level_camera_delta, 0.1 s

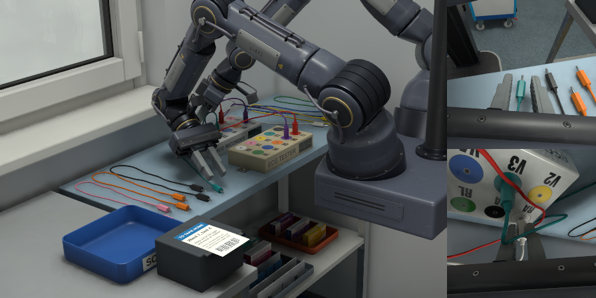R -95 635 1804, -55 83 8, -16 0 -99, 13. L -42 664 1550, 47 56 -68, -82 0 -57, 25. Base. Camera 707, -1 36 93, 100 3 0

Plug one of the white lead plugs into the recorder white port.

R501514500500500498487 L500510500500507500500 B500500500
